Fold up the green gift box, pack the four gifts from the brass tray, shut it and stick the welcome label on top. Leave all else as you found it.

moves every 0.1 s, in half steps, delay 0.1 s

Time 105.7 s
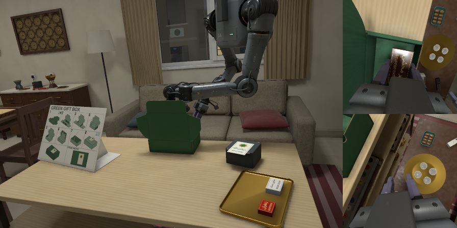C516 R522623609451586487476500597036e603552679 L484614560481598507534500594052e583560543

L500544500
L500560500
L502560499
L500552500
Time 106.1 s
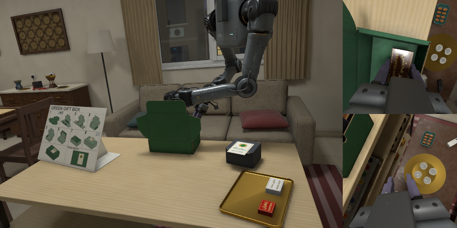C516 R522623609451586487476500597036e603552679 L483624560481598507533500594052e582560540

L500540500
L500526500
hold
hold
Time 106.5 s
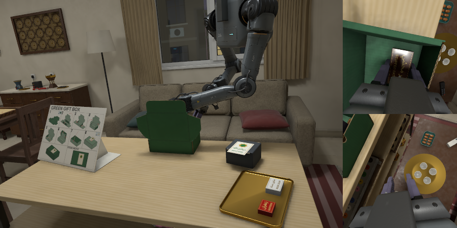C516 R522623609451586487476500597036e603552679 L484632560481598507533500594052e580559538

hold
L500500500
L500500500500500500510
L500500500500500500507
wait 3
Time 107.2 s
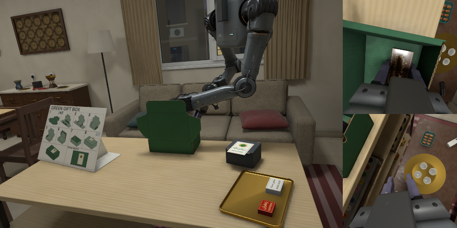C516 R522623609451586487476500597036e603552679 L484632560481598507533500594059e580559538

hold
L501474502
L501430504
L507404502500498500532
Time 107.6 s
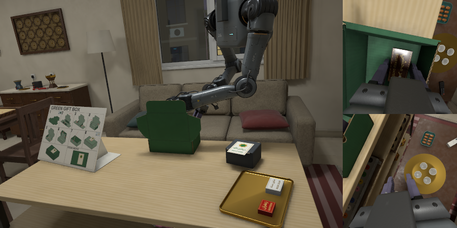C516 R522623609451586487476500597036e603552679 L484627560480598507533500594059e581559539

L517404496500494500500
L542428485500482497500
L578464468500466494500
L606490455502454493500
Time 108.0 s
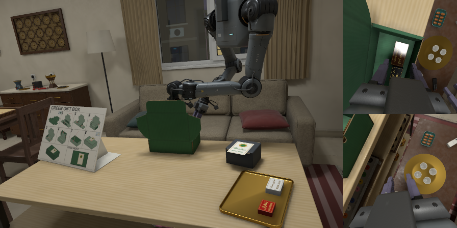C516 R522623609451586487476500597036e603552679 L490609558480598505523499597061e588561543

L618498450502448493500
L618500450502448493500
L616502448502448493500
L616502448502446493500
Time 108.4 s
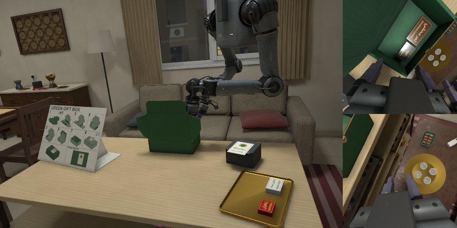C516 R522623609451586487476500597036e603552679 L516609547484599500485497599091e611561540

L615500447502446493500
L600500436500444494500
L581502423499440498500
L559500405497434500500
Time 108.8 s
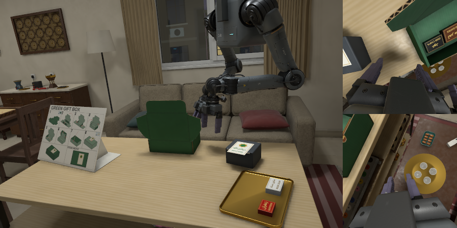C516 R523624609451586487476500597036e603552679 L540609533489599496444497583091e634555539

L539500388493430501500
L525500379491428502500
L520500373491426502500
L523502373493424501500
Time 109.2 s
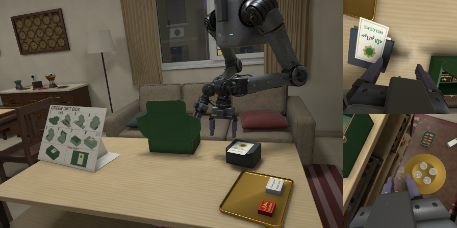C516 R522623609451586487476500597036e603552679 L548609508492599486409499542091e640553541

L528504376494426502500
L539506380496430501500
L549508385496432498500
L555510385497434497500
